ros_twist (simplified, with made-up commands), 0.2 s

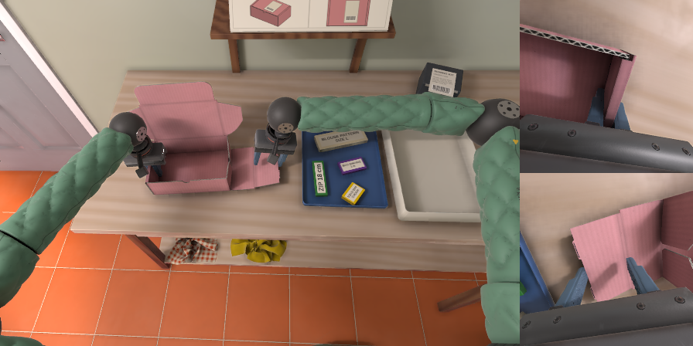R 751 -16 41, 6 20 -98, 29 93 21, 63. L 845 315 19, -1 -3 -100, 29 96 -3, 9. Base. Camera 245 155 856, 50 -14 -86, -33 -94 -3

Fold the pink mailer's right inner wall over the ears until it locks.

right_twist: {linear: {x: 0.007, y: 0.033, z: 0.052}, angular: {x: 0.49, y: -0.13, z: -0.01}}
right_gripper: {position: 0.062}
left_twist: {linear: {x: -0.001, y: -0.006, z: 0.001}, angular: {x: 0.09, y: 0.00, z: 0.01}}
left_gripper: {position: 0.006}
cmd_vel: {linear: {x: 0.000, y: 0.000}, angular: {z: 0.00}}
